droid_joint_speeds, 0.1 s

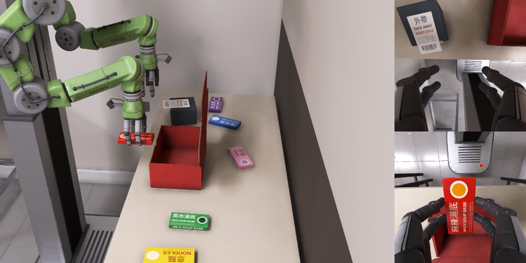R joints -26 -52 55 100 134 129 69, 277 -97 146, 1 0 -100, -1 100 0, 50, tips 18 -34 146, 18 33 146, -18 33 146, -18 -33 146. L joints -6 -65 70 102 51 -137 147, 276 183 200, 0 0 -100, 0 -100 0, 80, tips 18 48 146, 18 -48 147, -18 -48 147, -18 48 147. Torso joints 826. Base. Camera 598 -1333 929, -7 85 -52, 100 9 0

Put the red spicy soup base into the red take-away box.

[-0.16, 0.01, 0.01, 0.01, -0.06, 0.04, 0.12, 0.72, 0.000, 0.000, 0.000, 0.000, 0.000, 0.000, 0.000, 0.000, 0.000, 0.000, 0.000, 0.000, 0.16, -0.02, -0.07, 0.09, 0.01, 0.03, -0.17, 0.36, 0.000, 0.000, 0.000, 0.000, 0.000, 0.000, 0.000, 0.000, 0.000, 0.000, 0.000, 0.000, 0.000, 0.002, -0.005, 0.00]
